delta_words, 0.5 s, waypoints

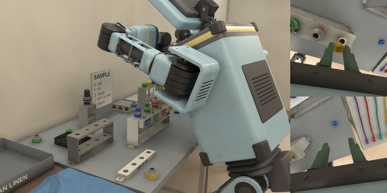R 206 258 1545, 0 100 0, 65 0 76, 44. L 77 277 1310, 0 100 -1, 38 1 92, 23. Base. Camera 501, 1 26 97, 100 -2 0

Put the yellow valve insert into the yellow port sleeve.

R left 1 near 1 tipaway 0 L right 17 down 16 away 7 tipaway 0 close 4 B500500500
